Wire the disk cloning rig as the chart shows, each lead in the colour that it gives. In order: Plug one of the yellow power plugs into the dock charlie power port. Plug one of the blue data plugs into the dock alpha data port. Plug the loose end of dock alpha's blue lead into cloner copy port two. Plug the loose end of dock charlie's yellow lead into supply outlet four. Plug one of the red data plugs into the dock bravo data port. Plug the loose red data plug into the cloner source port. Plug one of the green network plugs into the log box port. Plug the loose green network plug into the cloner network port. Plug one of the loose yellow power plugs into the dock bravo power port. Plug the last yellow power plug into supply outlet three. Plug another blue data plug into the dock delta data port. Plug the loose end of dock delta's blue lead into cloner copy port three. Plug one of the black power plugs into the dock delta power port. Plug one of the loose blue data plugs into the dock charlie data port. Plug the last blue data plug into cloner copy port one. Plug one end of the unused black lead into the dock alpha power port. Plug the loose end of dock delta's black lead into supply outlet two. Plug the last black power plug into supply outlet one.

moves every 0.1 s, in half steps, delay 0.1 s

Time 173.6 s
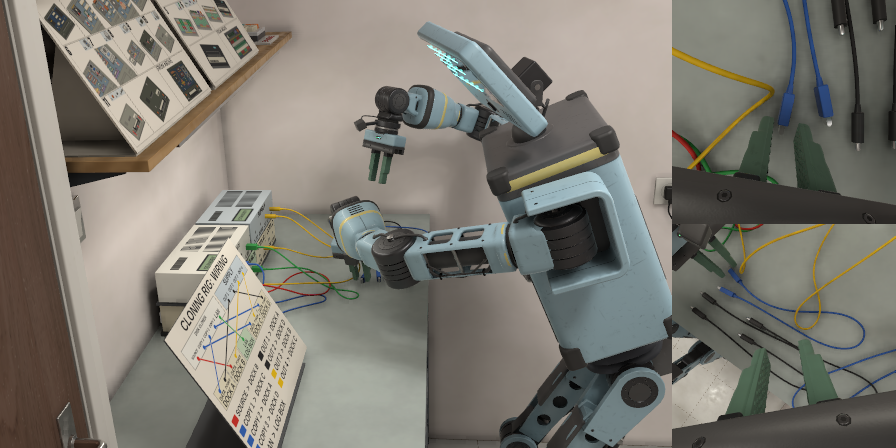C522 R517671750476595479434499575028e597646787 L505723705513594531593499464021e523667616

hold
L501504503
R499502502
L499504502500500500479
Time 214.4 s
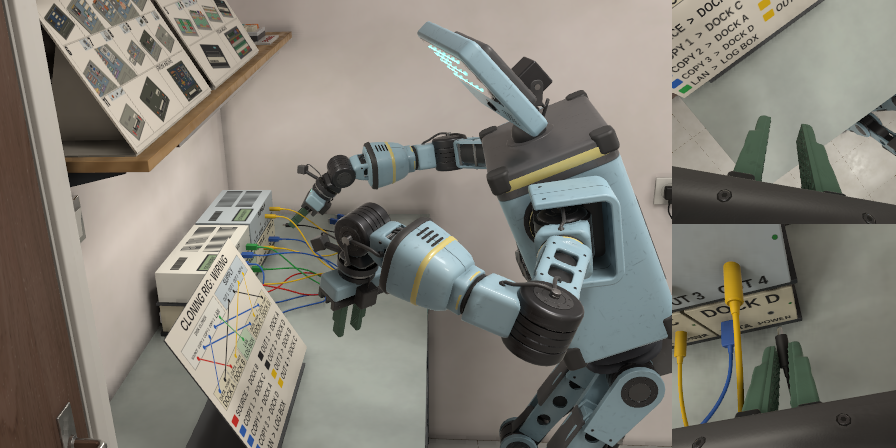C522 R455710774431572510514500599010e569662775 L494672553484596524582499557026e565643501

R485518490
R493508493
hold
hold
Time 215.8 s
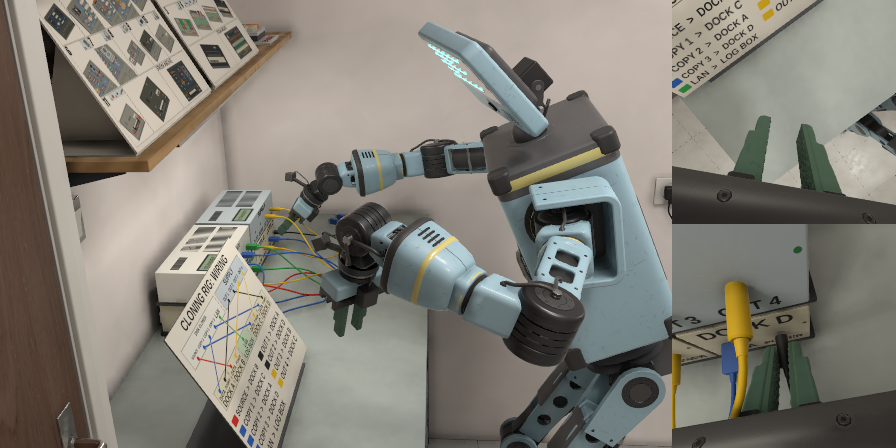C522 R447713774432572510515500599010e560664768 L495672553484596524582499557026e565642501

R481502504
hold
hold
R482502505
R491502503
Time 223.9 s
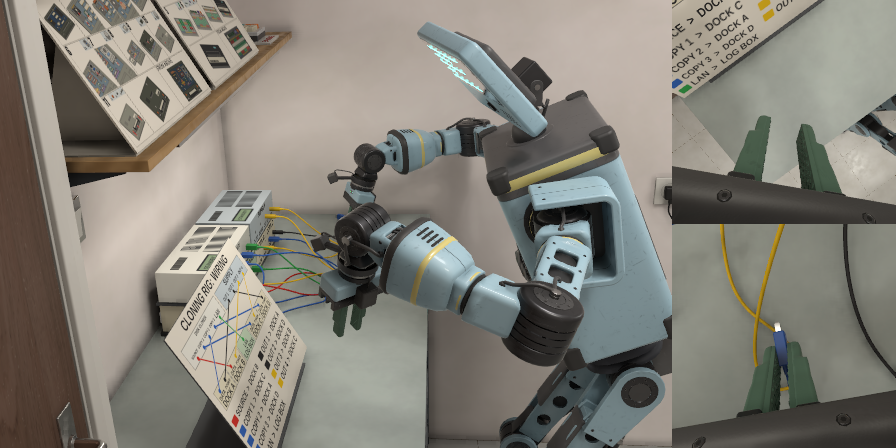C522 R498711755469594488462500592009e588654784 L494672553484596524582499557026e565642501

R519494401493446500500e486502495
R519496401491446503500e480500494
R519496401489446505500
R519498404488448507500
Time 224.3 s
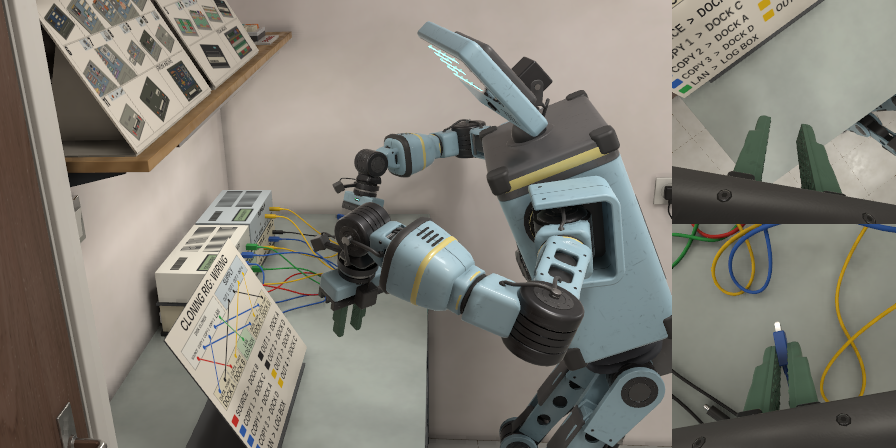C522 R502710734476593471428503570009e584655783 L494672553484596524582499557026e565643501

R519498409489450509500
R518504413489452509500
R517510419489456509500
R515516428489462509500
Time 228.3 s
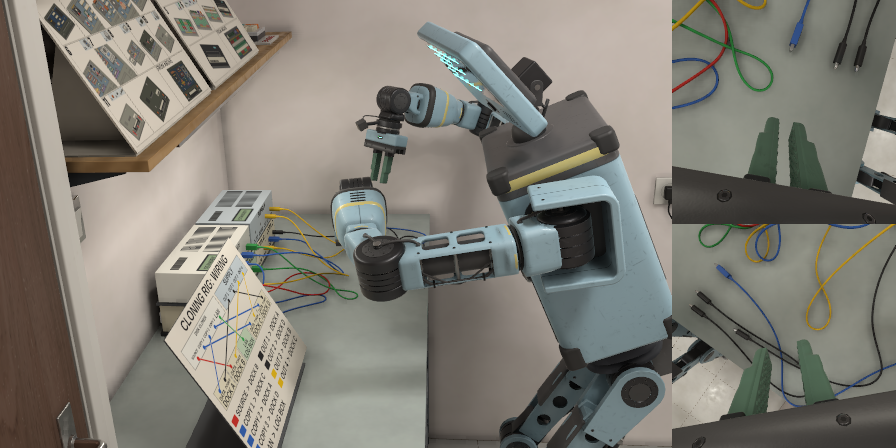C522 R518671750476595480434499575026e599643787 L505700681505595532599499487011e512657587

L509532596503514502500e517508592
L507534582503512502500e519506578
L503536556502508501500
L501536530
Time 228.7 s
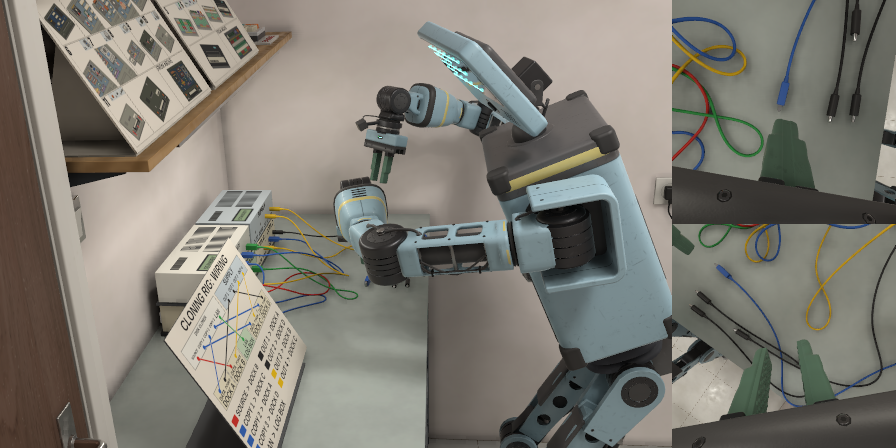C522 R518671750476595480434499575026e599643787 L507706697508594533598500478000e516658602

L499522512
L499508502
hold
hold
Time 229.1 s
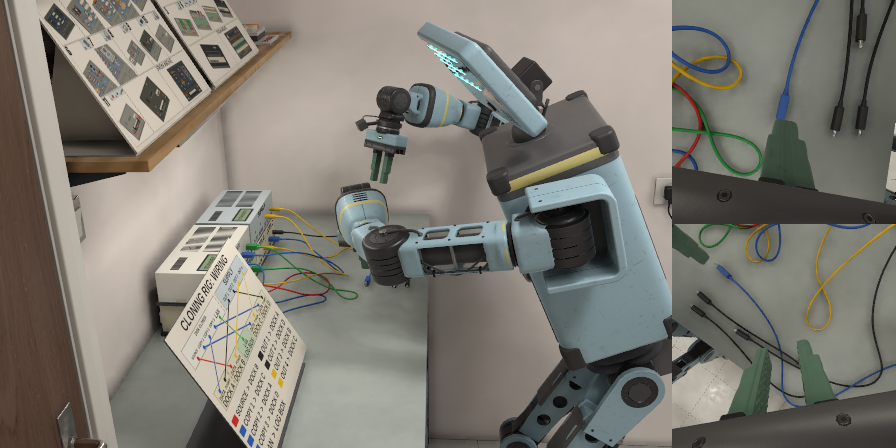C522 R518671750476595480434499575026e599643787 L507710700508594533597500478000e517660606

hold
hold
L498500499
hold
L498500499
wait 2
L500510500
L499520497500502500500
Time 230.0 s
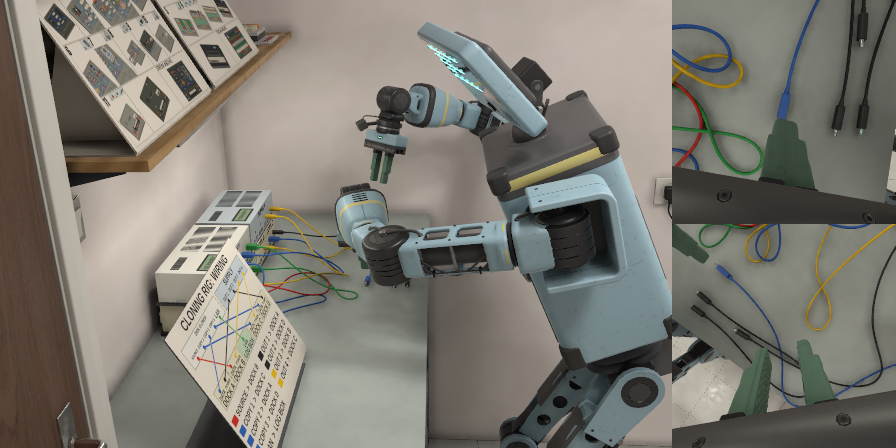C522 R518671750476595480434499575026e599643787 L507711699507594533597500478000e517661606

L499530497
L499534497
L500532500501500498500
L500524500501500498521
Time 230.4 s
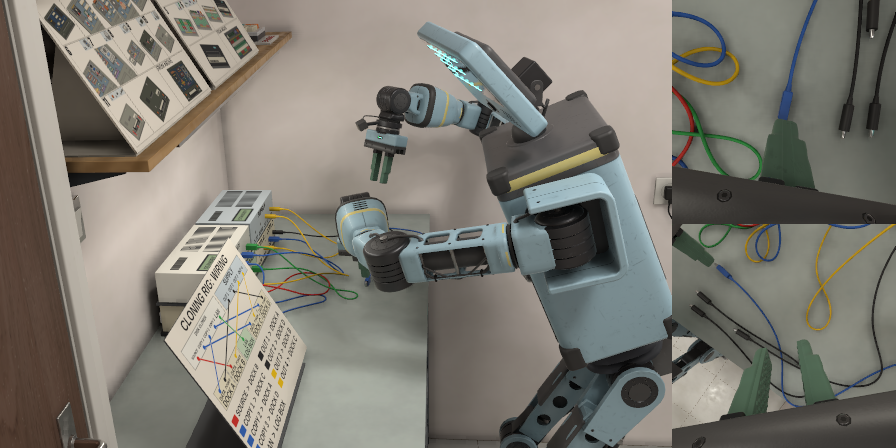C522 R518671750476595480434499575026e599643787 L507717699508594533597500477000e518664606

L500512500
hold
hold
L500502500
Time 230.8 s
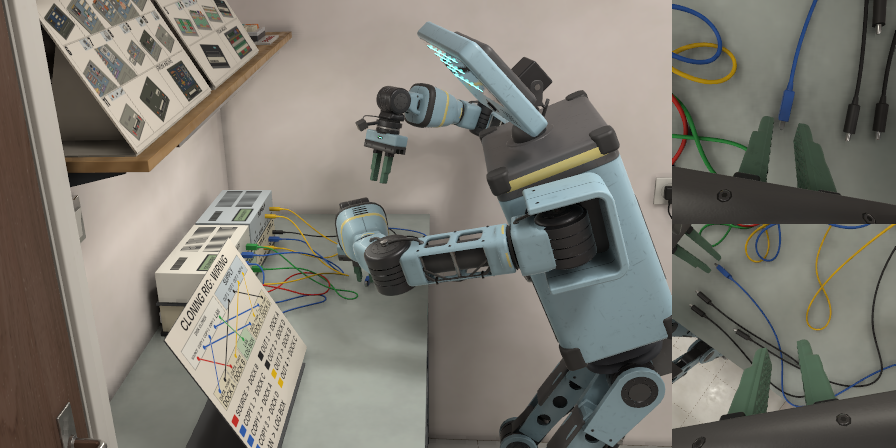C522 R518671750476595480434499575026e599643787 L507719699509594533597499477021e518665605

L502514504
L502524508
L503526509
L503520507
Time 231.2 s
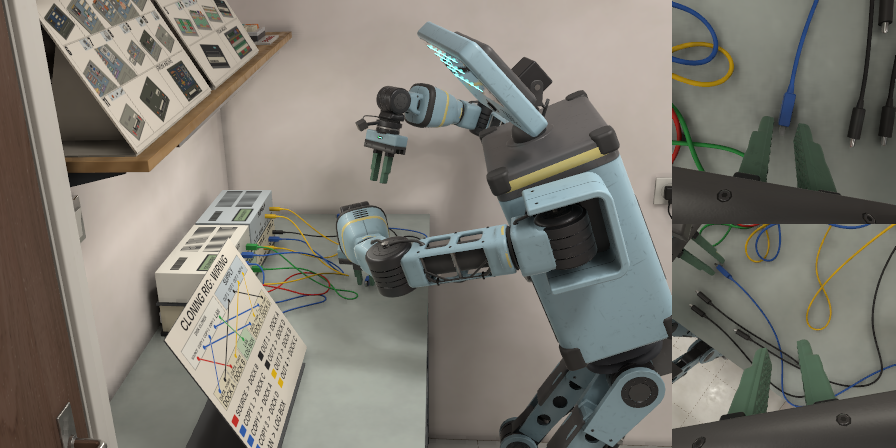C522 R518671750476595480434499575026e599643787 L507723700509594533597499477021e520667607

hold
hold
hold
L499504502500500500479
hold
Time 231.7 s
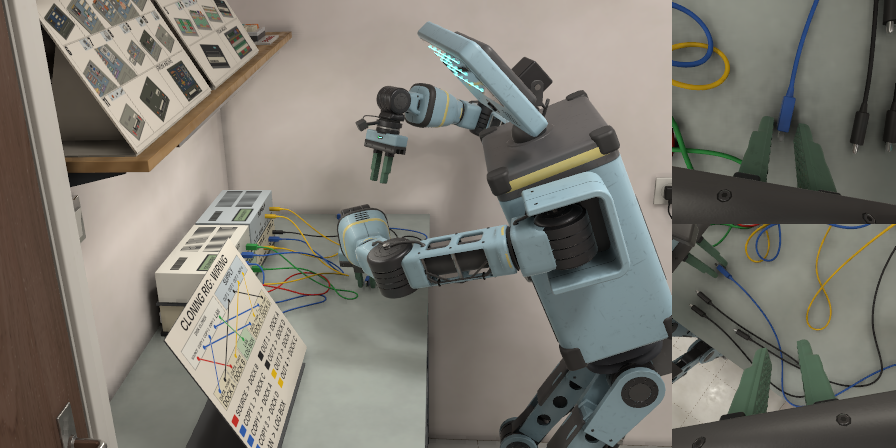C522 R518671750476595480434499575026e599643787 L507724701508594533597499477020e520668607

hold
hold
hold
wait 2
L503484499
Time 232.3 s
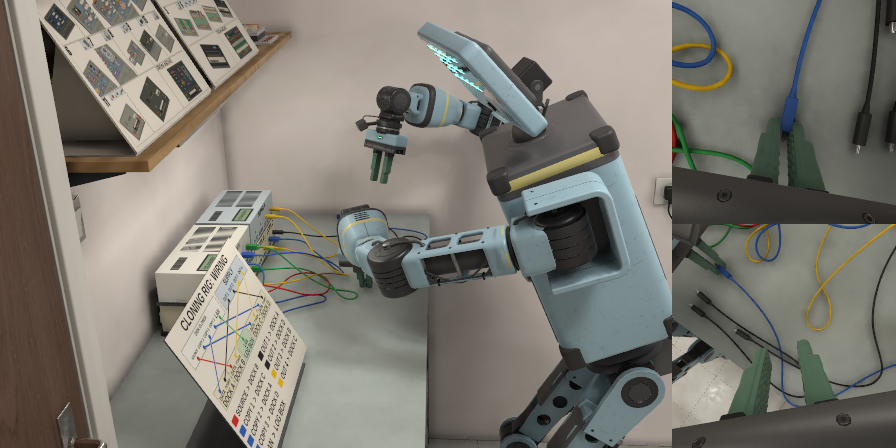C522 R518671750476595480434499575026e599643787 L507724701508594533597500477009e520668607

R498500496499502502500 L503462499500502500500
R493504471492508502500 L499438497502504501500e487464491
R490510440486514500503 L497430493506508502500
R484516409478520500500e478504497 L490432483516522509500
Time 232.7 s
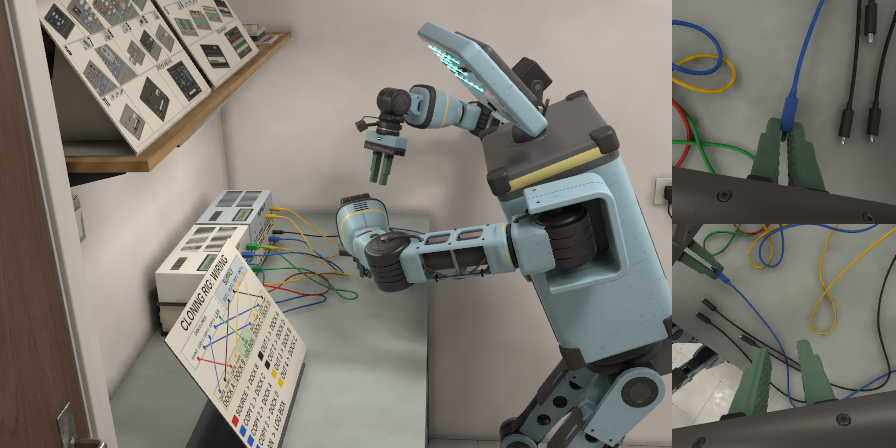C522 R517672744474594476438503578026e598644787 L507713700508593535596501474009e518662605

R480518392473524501504e466508493 L485442473525534513500
R478518383471524500500e460512492 L482454466531542519500
R479518382470524499500e453516487 L483468464534542521500
R478516383470524499500e451516486 L484472467536542525500
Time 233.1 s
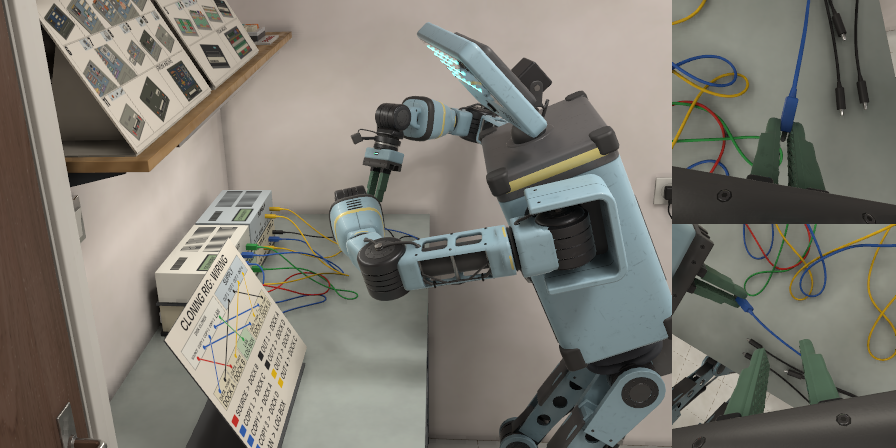C522 R512675720469587462452521585030e589646785 L504702694509585552584521450009e514663590

R479522386469524496500 L483484464535542527500
R478520390472522495500 L483488464535540531500
R479518396472520495503 L482484463535536534500
R481524404475516495500 L483488462537534535500
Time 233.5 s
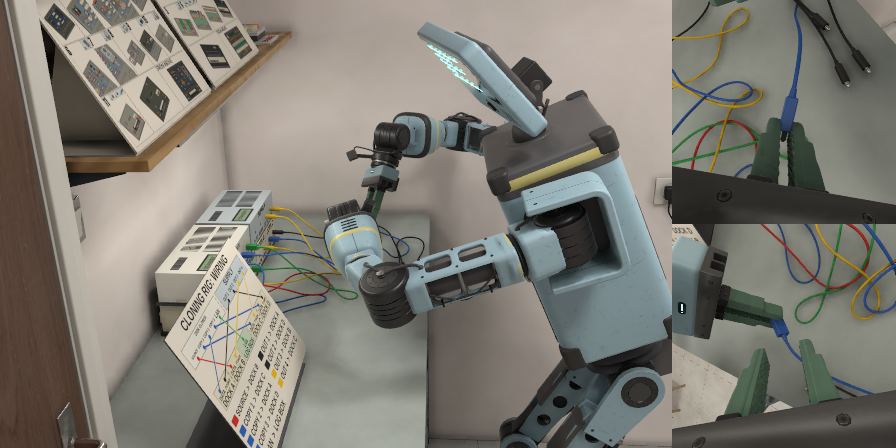C522 R508680696465578449467541585033e577652780 L500699686509571569559552439009e516670574

R482526417479514495500 L482488463536534536500
R482526442 L482490466533530537500
R486526464496504499500e476514486 L485490468531526536500
R491518484 L489492473527520531500
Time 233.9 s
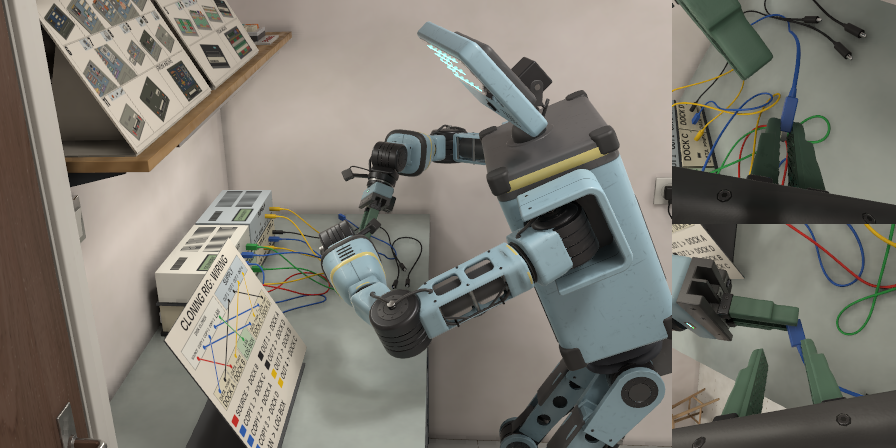C522 R504685682464574443474551582033e568657775 L496697678509555583528579445009e521678562

L492492480520514524500
R500500500 L495496489511508512500
L498500496
hold
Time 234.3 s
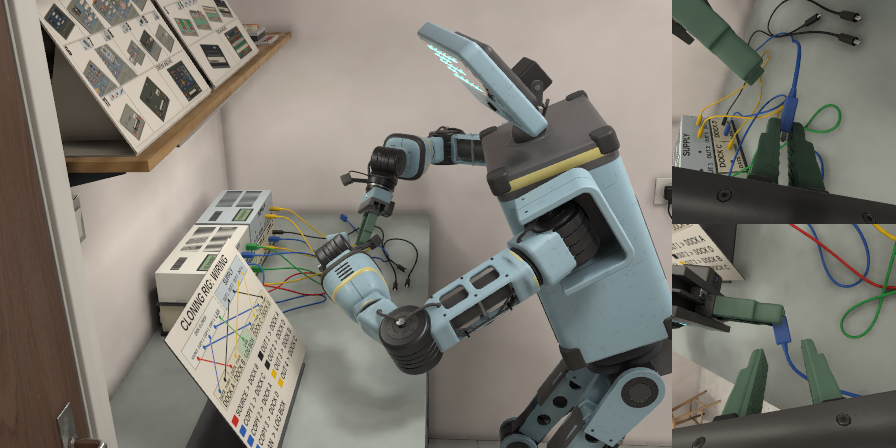C522 R504686682464574443474551582033e568657775 L495696675509547588516586452009e523681559

hold
hold
hold
hold
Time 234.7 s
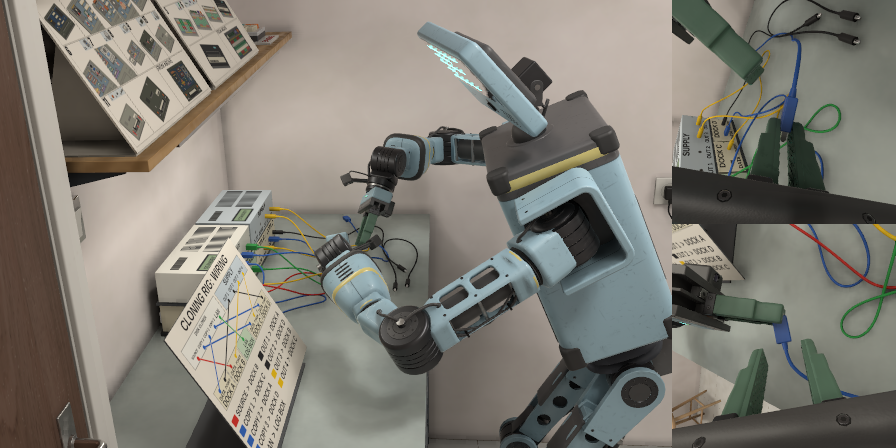C522 R504686682464574443474551582033e568657775 L495696676509548587516586452009e523681559

L502500501
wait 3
R494514491497500501500
R491526482
R488534475498498499500
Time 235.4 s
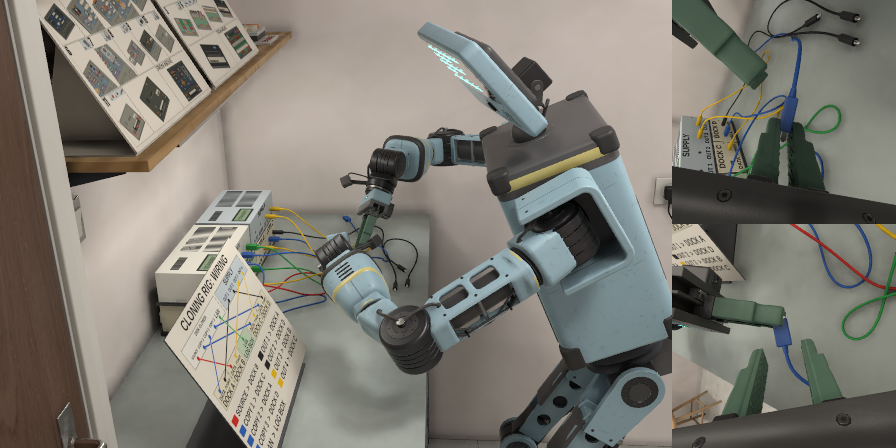C522 R503689680464573442474552582033e567659774 L495696676509548587516586451009e523681559

R488532475
R489524480
R493516488
R497508493
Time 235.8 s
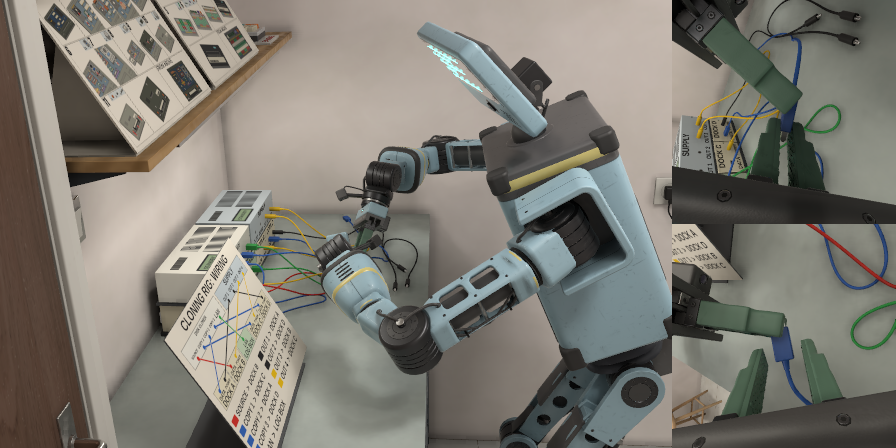C522 R501694676464573442474552581033e563662771 L495696676509548587516586452009e523681559

hold
hold
R499500502500500500467
hold
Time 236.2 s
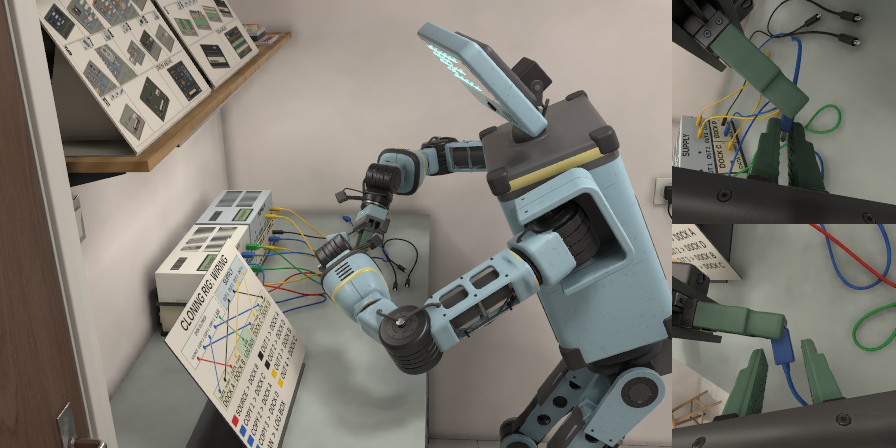C522 R500694675464573442474552581028e563662770 L495696676509548587516586452009e523681559

hold
hold
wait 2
L500500500500500500517
hold
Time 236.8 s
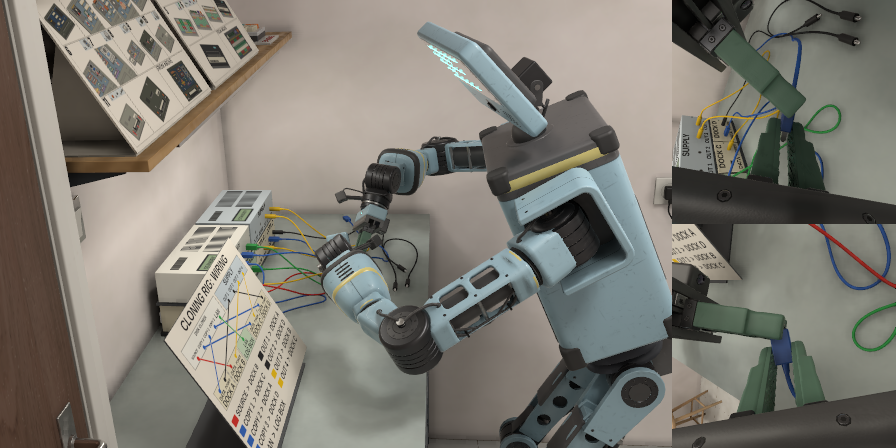C522 R500694675464573442474552581016e563662771 L495696676509548587516586452009e523681559

hold
hold
L500496490
L498486474e501488477
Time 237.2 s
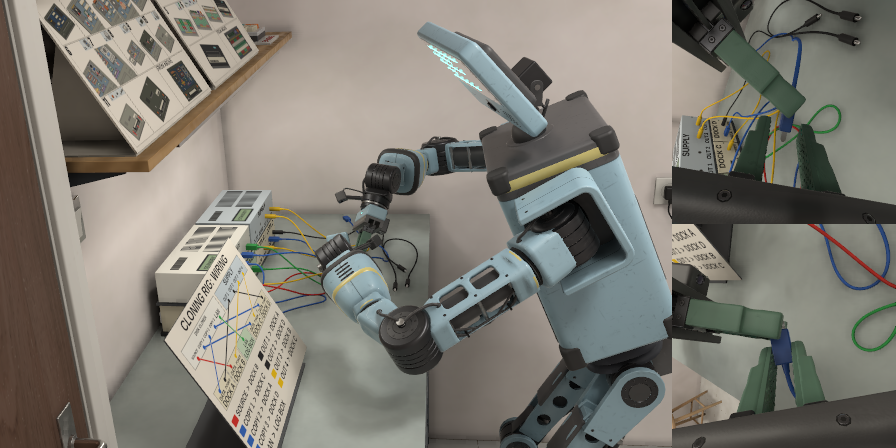C522 R500695676464573442474552581016e563662771 L495695675509548587516586452026e523681558

L496478453498496496500e504480459
R501500498 L496474432492492490500e508474442
R492498512504504501500 L496476417488486482500e512468433
R476492539512510501500 L496478410484480474500
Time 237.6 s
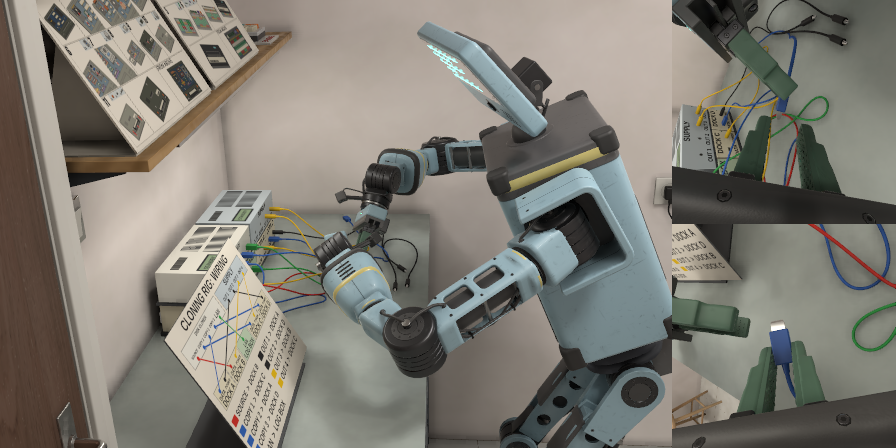C522 R500694676464574443474551582016e563662771 L494690662507551586525582449026e525676547

R456486567517514500500 L498480407480474469500
R443484590524520500500 L500482405478470468500
R436480601528522502500e497464505 L500484405478468468500
R433480605529524503500e493464503 L499484402479466466500
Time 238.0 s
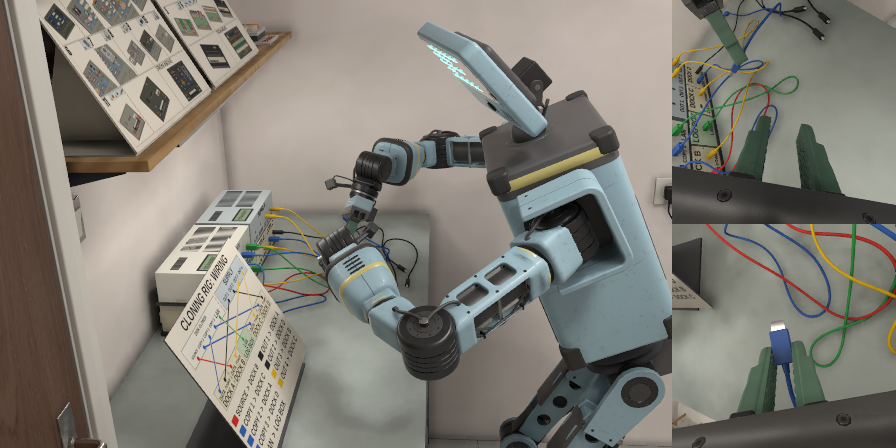C522 R489691694457581461486537592016e563656772 L494686641503562578554565446026e530667532

R434480603529524503500e489470498 L499486402479464466500
R434482600528524502500e486476493 L499486402478462468500
R432484599528522502500e482476490 L501484403480462469500
R434490596528522502500 L501486403479460471500
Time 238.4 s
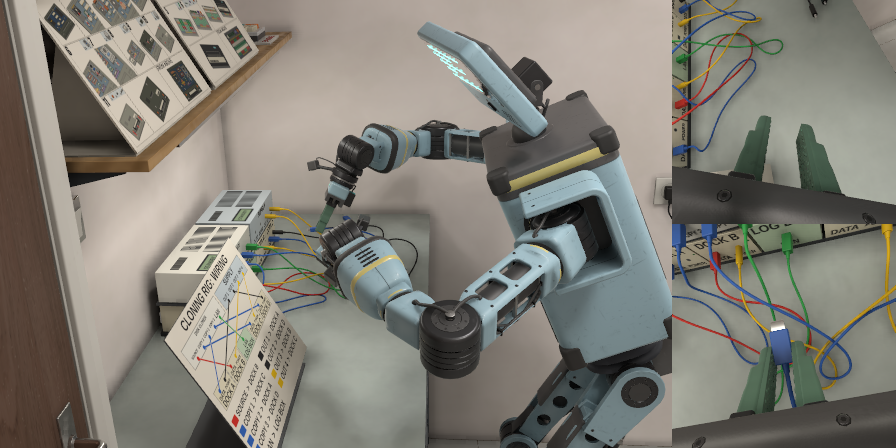C522 R474687716451586486502517599016e560650771 L494683620498573568580542457026e537658520

R436506582525520503500 L501486403480458472500
R437528561519516504500 L499484402481456475500e543460459
R443554541514510505500 L499486402481456475500
R450570519508506503500 L499484402483454476500
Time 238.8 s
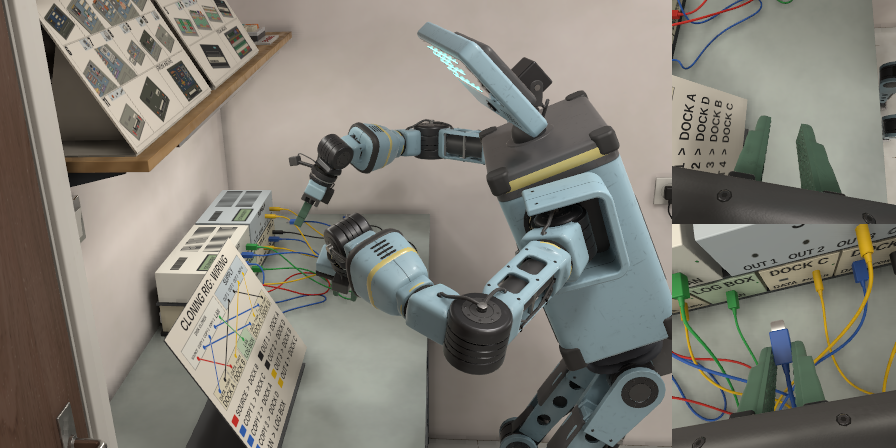C522 R461693730449586504514503599016e555651767 L494680599493583555596520482026e546651511

R456576508 L499484402483452479500
R459572503 L499484402484452481500
R464566502 L500484401482452483500
R469556503 L500482401484452484500
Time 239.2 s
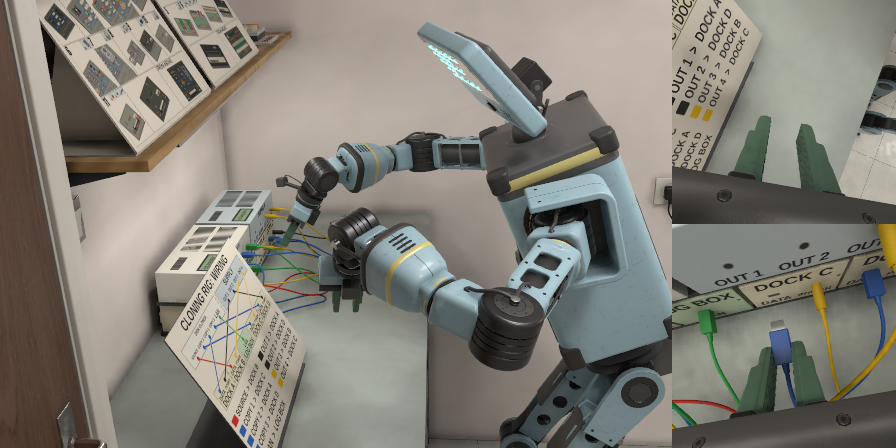C522 R452708732449586506515502599016e550658760 L494676578488590541599505517026e556646505

R474542502 L500484405486452485500
R480528501 L499484410486452488500
R487516501 L499486420488458492500
L500490437492468494500
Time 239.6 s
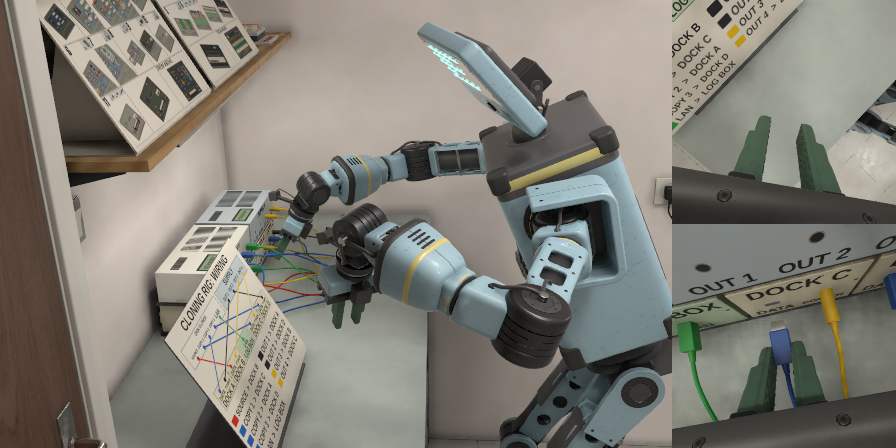C522 R448715732449586506515502599016e547661756 L494673558485595528587500549026e563644502

L499494458493478495500
hold
L499500497
hold
